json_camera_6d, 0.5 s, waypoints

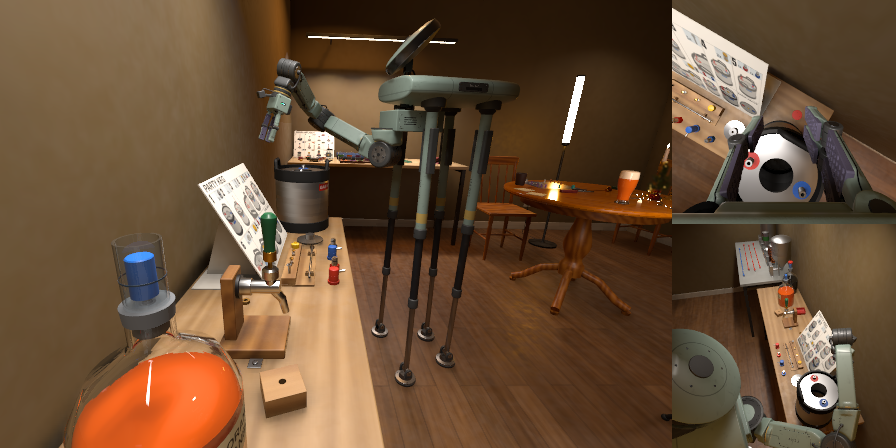R -246 -320 1182, -32 94 10, -53 -27 80, 52. Base. Camera 403, 3 -96 -29
{"arm": {"position": [-0.246, -0.320, 1.182], "rotation": [-0.785, -0.203, -0.586, -0.531, -0.267, 0.804], "gripper": 0.052}, "base": [0.000, 0.000, 0.000]}

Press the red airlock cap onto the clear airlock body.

{"arm": {"position": [-0.246, -0.320, 1.182], "rotation": [-0.785, -0.203, -0.586, -0.531, -0.268, 0.804], "gripper": 0.052}, "base": [0.000, -0.043, -0.002]}
